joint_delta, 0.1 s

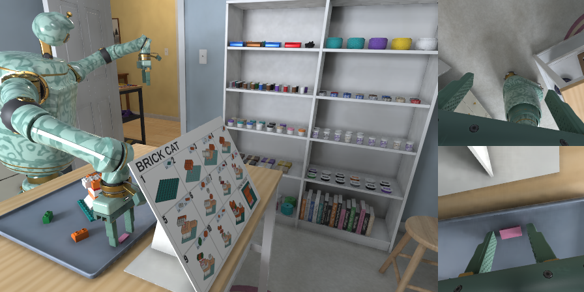R joints 95 72 -100 45 -106 92 -23, 452 -690 21, 0 0 -100, -54 -84 0, 47. L joints 139 61 -106 99 157 -130 98, 479 352 274, -1 0 -100, 23 -97 -1, 110. Torso joints 235. Base. Camera 568 -1284 462, 20 92 -34, 98 -20 2

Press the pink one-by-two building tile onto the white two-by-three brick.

R490498502497508490502500 B500500500
